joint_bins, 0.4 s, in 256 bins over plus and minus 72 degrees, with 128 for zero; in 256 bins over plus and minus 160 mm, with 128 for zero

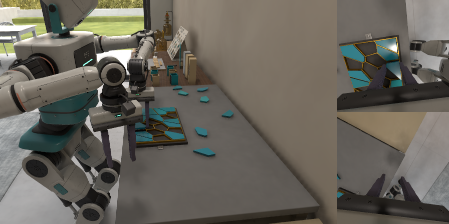R joints 111 80 -100 108 -83 100 -92, 390 -420 141, 0 0 -100, -86 -50 0, 55. L joints 97 3 -100 96 96 -80 14, 369 -59 48, 0 0 -100, -98 -21 0, 49. Torso joints 298. Base. Camera 573 -956 568, -8 89 -45, 100 9 0

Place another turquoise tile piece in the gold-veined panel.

128 128 128 128 128 128 128 110 126 128 126 128 125 130 129 78 128 128 128 128
